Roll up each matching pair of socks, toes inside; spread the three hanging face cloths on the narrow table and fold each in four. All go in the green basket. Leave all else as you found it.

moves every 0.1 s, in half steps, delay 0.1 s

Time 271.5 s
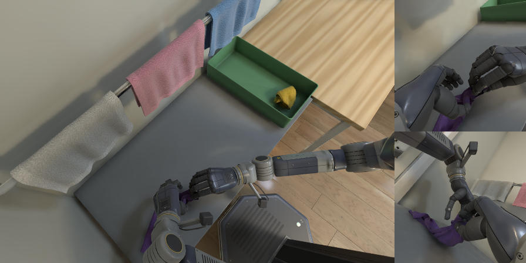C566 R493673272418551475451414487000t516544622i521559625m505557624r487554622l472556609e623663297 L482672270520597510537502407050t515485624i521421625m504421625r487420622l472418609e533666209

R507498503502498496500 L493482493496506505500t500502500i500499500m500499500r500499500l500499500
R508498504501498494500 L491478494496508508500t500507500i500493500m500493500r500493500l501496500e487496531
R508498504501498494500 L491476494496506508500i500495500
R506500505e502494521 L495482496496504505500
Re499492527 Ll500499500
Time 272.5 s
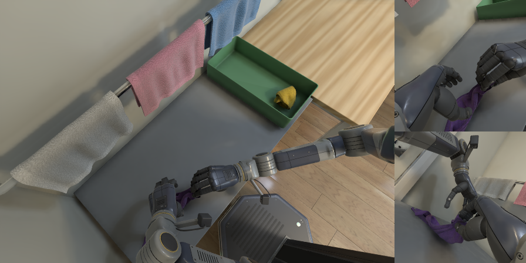C566 R494673273420554474448416485000t516544622i521559625m505557624r487554622l472556609e622658311 L479667269515599506531501405064t515493624i521413625m503413625r487413622l473411609e529665216

Re491488530
Re489488530
Re489486530
Re485484532
Re484482533
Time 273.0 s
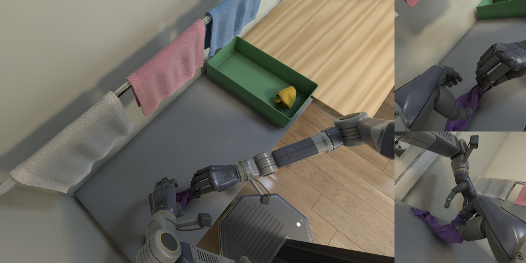C566 R494673273420554474448416485000t516544622i521559625m505557624r487554622l472556609e619654320 L479667269515599506531501405064t515493624i521413625m503413625r487413622l473411609e529665216

Re482480534
Re477478537
Re474474540
R503498501502500499500e476474536 L499496498500502500500t500503500i500497500m500497500r500497500l500498499
R507500503502500496500e490480524 L497490499498504504500
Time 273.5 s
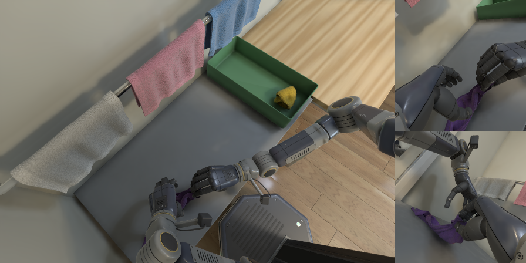C566 R494673274420555474447416485000t516544622i521559625m505557624r487554622l472556609e613648329 L479666269515599506531501405065t515493624i521413625m503413625r487412622l473411609e529665216

R510500508502498492500e506486515 L497488499497506507500
R513500515503496483500e516486513 L498488501496510505500
R516500523505496479500e520482515 L497490502496514505500
R520500525506496477500e521476520 L496492505498514504500l499496499
R523502530506494477500e520472523 L497494507498512504500
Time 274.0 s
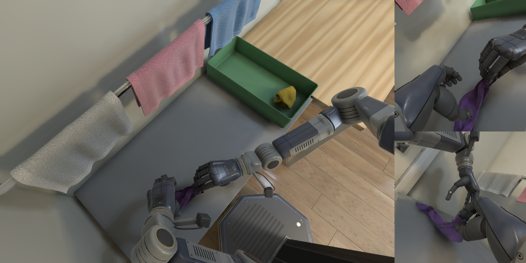C566 R499674279433569474434428479000t516544622i521559625m505557624r487554622l472556609e617643334 L477664270511599501520499402070t515496624i521411625m503411625r487410622l473411609e525664220

R525502534507494478500e518466526 L497494507498512504500
R525502536506496477500 L496494505498514504500
R525502536506496477500 L496496505498514504500
R525502536507494478500 L498498504498512504500
R524502535507494478500 L499500506498512501500
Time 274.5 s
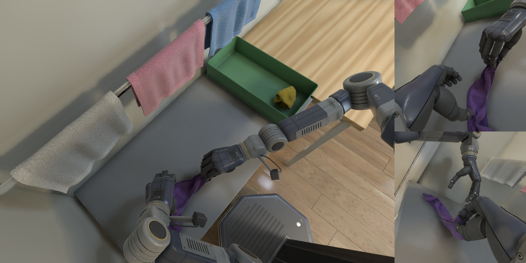C566 R506676289448582476423443472000t516544622i521559625m505557624r487554622l472556609e619630343 L476663271507600498509497400070t515496624i521411625m503411625r487410622l472409608e522663224

R524502532507496478500e498450528 L500500507498510501500
R525500534507498478500 L503500508498510501500
R526500535508498480500e500452522 L506500508500510500500
R526502535508496480500e499452520 L506500508500510500500
R526504535505496479500e499456516 L505502511499510498500
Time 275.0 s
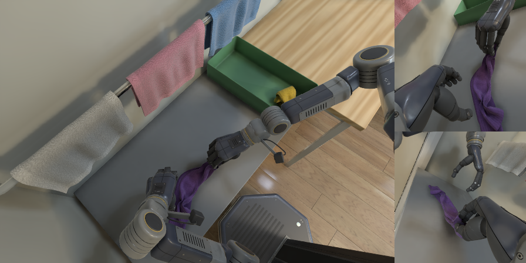C566 R514677301469593481413464466000t516544622i521559625m505557624r487554622l472556609e620617350 L477663274507600495498495400070t515496624i521411625m503411625r487410622l472409608e520662226

R525502536505496479500 L505502511499510498500
R525500534508496480500 L507502510498508501500
R524500532508498480500 L507504510498508501500
R524500532506498481500 L506502508500508500500
R525500534508498483500 L506502508502508499500
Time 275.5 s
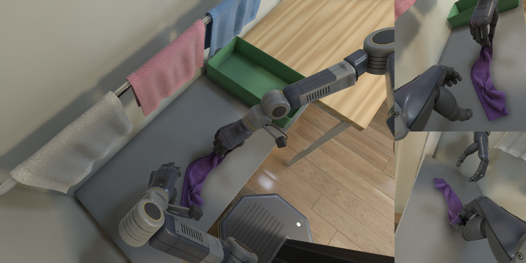C566 R521678310486598486409482462000t516544622i521559625m505557624r487554622l472556609e620607352 L478664277506600494490494401070t515496624i521411625m503411625r487410622l472409608e519661228

R525500534507500485500 L507504507500508500500
R524500532507500485500e499468506 L506504505501508502500
R523500530506498484500 L505502507501508502500
R523500530506498484500 L505504507500508500500
R522500529507500485500 L506504505500508500500
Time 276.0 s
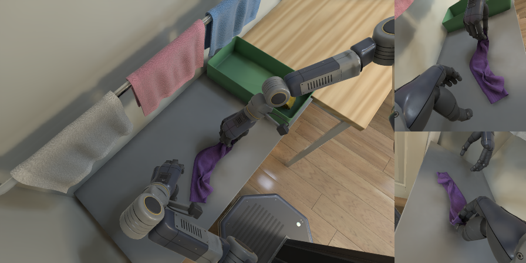C566 R528678320501600493408498460000t516544622i521559625m505557624r487554622l472556609e620600353 L479665280506600493482494402070t515496624i521411625m503411625r487410622l472409608e519661228

R520500525507500485500 L506504505500508500500
R518500519505498487500 L505504504500506500500
R512498514504500492500 L504502502502504499500
R507498510502500496500 L503500501
L502500499
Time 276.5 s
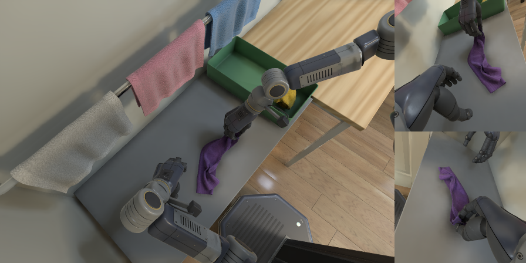C566 R532678326510599497409508460000t516544622i521559625m505557624r487554622l472556609e620596354 L480666281506600494477495403070t515496624i521411625m503411625r487410622l472409608e519661228

hold
hold
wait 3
R499500496
hold
hold
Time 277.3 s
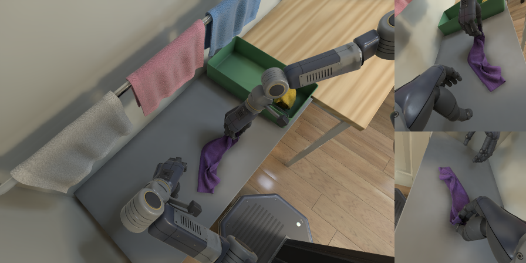C566 R532678325510599497409508460000t516544622i521559625m505557624r487554622l472556609e620596354 L480667281506600494477495403070t515496624i521411625m503411625r487410622l472409608e519661228

R501498497
hold
R502498499502500499500 L506500498500502500500
L516500499498504501500
L529502497498504501500
L545504496498508501500
L558506497498510501500
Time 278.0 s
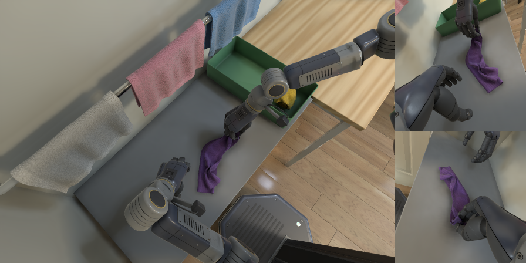C566 R532678325511599497409509460000t516544622i521559625m505557624r487554622l472556609e619595354 L485667281505600492475494403070t515496624i521411625m503411625r487410622l472409608e522662226

L562510499498512501500
L562514499497514499500
L558516499496514501500
L552518501496514501500
L543520502497514499500
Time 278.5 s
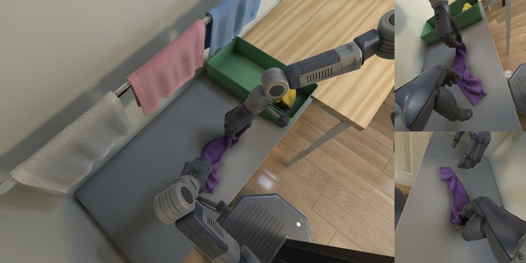C566 R532678326511599497409509460000t516544622i521559625m505557624r487554622l472556609e619595354 L501671282502599489463490408070t515496624i521411625m503411625r487410622l472409608e528664220

L535522505500514500500
L532528507500516500500
L526532506500518500500
L517530503500516500500
L509528499500512500500
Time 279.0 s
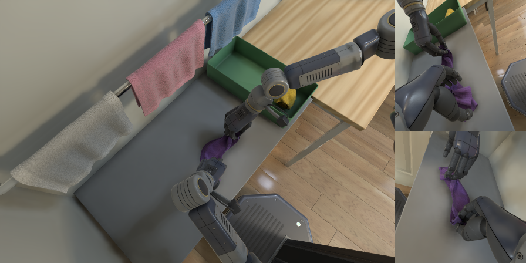C566 R532678326511599497409509460000t516544622i521559625m505557624r487554622l472556609e619595354 L510679284500599487448489415070t515496624i521411625m503411625r487410622l472409608e530665217

L502524496
L498520494
L496510491
L492502488500498500500
L489498483500496500500
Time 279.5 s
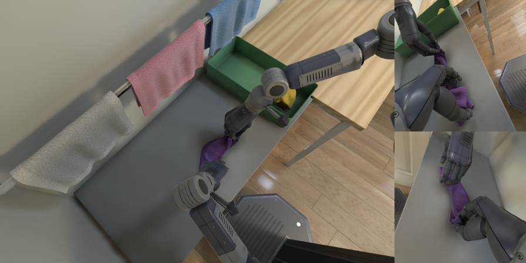C566 R532678326511599497409509460000t516544622i521559625m505557624r487554622l472556609e619595354 L510684282500599487446489416070t515496624i521411625m503411625r487410622l472409608e531666214

L485498479500496500500
L483498475500496500500
L483498475500496500500
L485500474500494500500
L486500476500494500500
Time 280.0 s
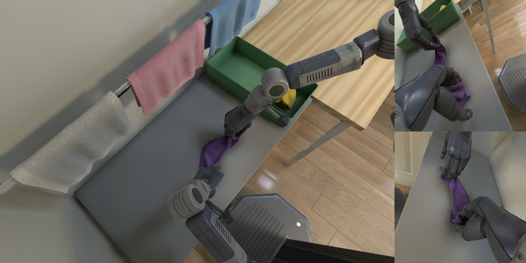C566 R532678326511599497409509460000t516544622i521559625m505557624r487554622l472556609e619595354 L506683277501599487450489414070t515496624i521411625m503411625r487410622l472409608e532666211

L489498476500494500500
L490498475500492500500
L489500473500490500500
L489500476501490502500
L490498478500490500500
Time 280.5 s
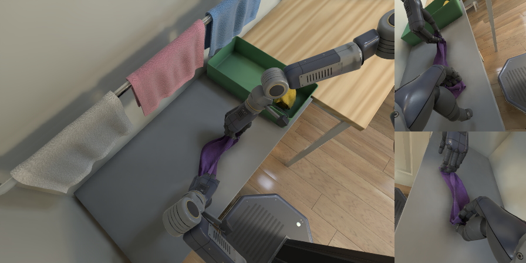C566 R532678325511599497409509460000t516544622i521559625m505557624r487554622l472556609e619595354 L502683270501599488457489410070t515496624i521411625m503411625r487410622l472409608e534667207

L489496481500492500500
L488490486
L486484490
L487476495
L487472499
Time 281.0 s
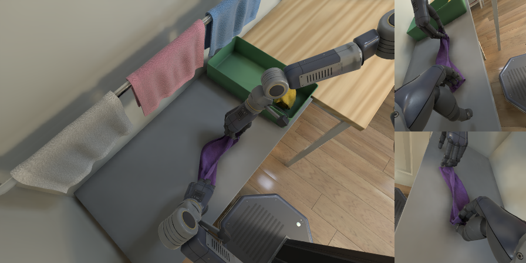C566 R532678325511599497409509460000t516544622i521559625m505557624r487554622l472556609e619595354 L499681267502599488461489409070t515496624i521411625m503411625r487410622l472409608e533666209

L490478500
L494486499
hold
hold
hold
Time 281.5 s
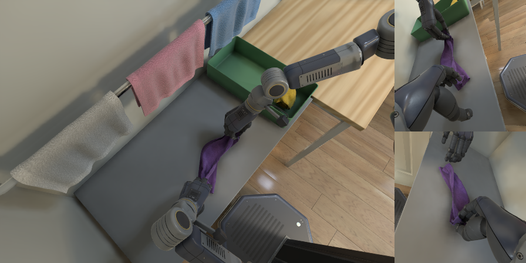C566 R532678325511599497409509460000t516544622i521559625m505557624r487554622l472556609e619595354 L497677267502599488461489409070t515496624i521411625m503411625r487410622l472409608e531666212

R498498497501500497500
R495498496503498493500
R494498495505496489500 L501498497
R493498493507494485500e452474508
R487498492509494482500e438466506
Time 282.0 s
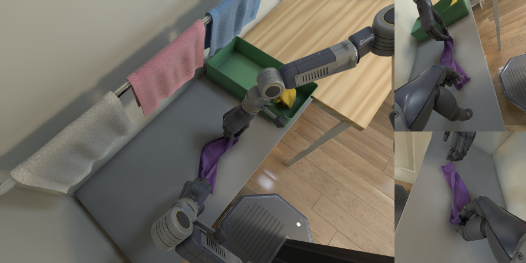C566 R531678325518598501411517458000t516544622i521559625m505557624r487554622l472556609e612592355 L497676267502599488460489409070t515496624i521411625m503411625r487410622l472409608e531666212

R484498491511494480500
R485498489511494480500
R483500490511494480500
R481500486511494480500
R480502485510494479500
